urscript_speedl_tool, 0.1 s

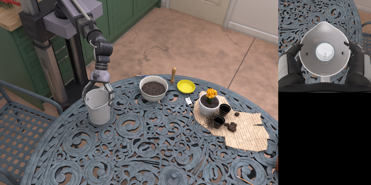R -178 905 751, -11 77 -63, -99 0 17, 107, tips 19 -62 147, 18 60 147, -18 60 147, -18 -60 147. Camera 1803, 1 75 66, 100 -2 0

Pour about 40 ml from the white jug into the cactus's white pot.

speedl(in_tool([0.052, -0.003, -0.065, 0.00, 0.00, 0.00]), a=5)
rq_move(69)
set_thumb([0.000, 0.000, 0.000])
set_index([0.000, 0.000, 0.000])
set_middle([0.000, 0.000, 0.000])
set_ring([0.000, 0.000, 0.000])
